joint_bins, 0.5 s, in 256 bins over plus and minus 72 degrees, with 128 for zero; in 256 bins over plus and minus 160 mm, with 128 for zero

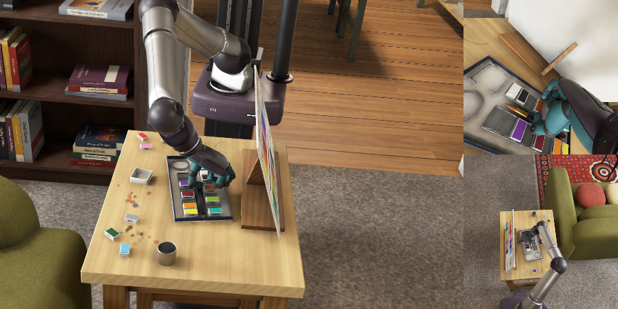R joints 35 58 51 73 -5 73 -103, 569 29 13, 1 0 -100, -29 96 0, 20, tips 17 22 107, 18 70 108, 7 44 65, -10 41 57, -22 40 52. Torso joints 546. Base. Camera 1713 166 818, -85 -7 -52, -13 99 9

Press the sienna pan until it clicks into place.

128 129 128 128 128 128 128 23 128 132 128 128 124 127 128 128 132 128 128 132 128 128 131 128 128 128 128
